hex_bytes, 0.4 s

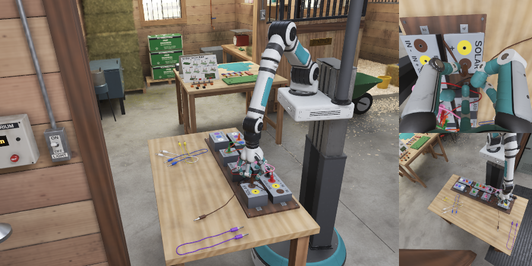R 200 765 1165, 0 100 0, -73 0 69, 45, tips 0 -30 146, 26 -8 108, 18 25 147, -18 25 146, -25 -9 108. Base. Camera 891, -2 42 91, 100 5 0

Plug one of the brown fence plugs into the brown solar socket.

800800800800800800D2F8008918138008008007B97A880684379E806800800800800800800
